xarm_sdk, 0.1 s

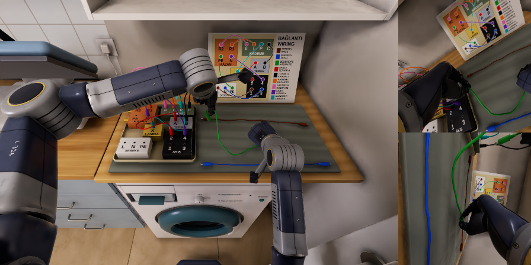R 535 -242 944, 48 -56 -68, 78 62 3, 0, tips 14 35 124, 17 57 126, 6 44 68, -10 40 60, -21 39 55. L 554 -40 1065, 0 -13 -99, -100 0 0, 0, tips 12 -42 124, 21 -46 124, 6 -45 63, -10 -43 56, -22 -42 51. Base. Head 0 48. Camera 112 0 1454, 67 0 -75, 0 -100 0
right.set_servo_cartesian([535.4, -242.0, 943.9, 177.1, 47.3, 126.4])
right.set_gripper_position(0)
right.move_thumb(14.1, 35.5, 123.9)
right.move_index(16.6, 57.2, 126.1)
right.move_middle(6.3, 43.7, 68.2)
right.move_ring(-9.7, 40.1, 60.2)
right.move_little(-20.8, 39.4, 54.7)
left.set_servo_cartesian([554.1, -39.5, 1065.4, -179.9, -7.6, -90.2])
left.set_gripper_position(0)
left.move_thumb(12.4, -41.9, 124.3)
left.move_index(21.5, -45.5, 124.0)
left.move_middle(6.5, -45.3, 62.9)
left.move_ring(-10.0, -43.5, 56.2)
left.move_little(-22.2, -41.9, 50.5)
base.move(0.0, 0.0, 0.0)
head.move(0.0, 48.1)

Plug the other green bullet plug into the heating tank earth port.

right.set_servo_cartesian([537.9, -258.7, 950.8, 176.3, 42.5, 121.2])
right.move_thumb(16.5, 46.8, 120.9)
right.move_index(18.1, 44.0, 122.1)
right.move_middle(6.3, 43.7, 66.1)
right.move_ring(-9.7, 40.7, 57.5)
right.move_little(-20.8, 40.0, 52.7)
left.set_servo_cartesian([554.2, -38.5, 1041.3, -180.0, -2.0, -90.2])
left.move_thumb(16.0, -55.2, 119.6)
left.move_index(19.1, -35.2, 119.6)
left.move_middle(6.5, -45.3, 62.8)
left.move_ring(-10.2, -42.9, 56.7)
left.move_little(-21.9, -41.9, 50.4)
